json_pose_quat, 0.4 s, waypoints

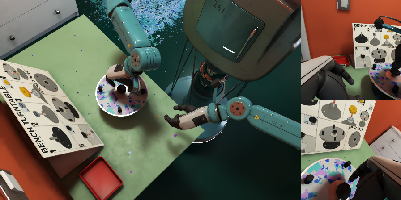R 450 -144 129, -4 9 -99, 43 -89 -10, 31, tips 15 15 124, 15 79 125, 6 44 74. L 390 59 152, 3 -71 -71, -100 -4 0, 17, tips 16 -25 124, 15 -70 126, 7 -44 74. Base. Camera 666 201 899, -31 -28 -91, -73 68 4
{"right": {"position": [0.450, -0.144, 0.129], "rotation": [0.050, -0.973, -0.224, 0.008], "gripper": 0.031, "thumb": [0.015, 0.015, 0.124], "index": [0.015, 0.079, 0.125], "middle": [0.006, 0.044, 0.074]}, "left": {"position": [0.390, 0.059, 0.152], "rotation": [0.266, 0.664, -0.642, 0.276], "gripper": 0.017, "thumb": [0.016, -0.025, 0.124], "index": [0.015, -0.070, 0.126], "middle": [0.007, -0.044, 0.074]}, "base": [0.000, 0.000, 0.000]}

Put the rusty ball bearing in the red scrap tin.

{"right": {"position": [0.408, -0.173, 0.150], "rotation": [0.057, -0.969, -0.219, -0.104], "gripper": 0.035, "thumb": [0.015, 0.012, 0.124], "index": [0.015, 0.082, 0.125]}, "left": {"index": [0.015, -0.069, 0.126], "middle": [0.007, -0.043, 0.074]}}
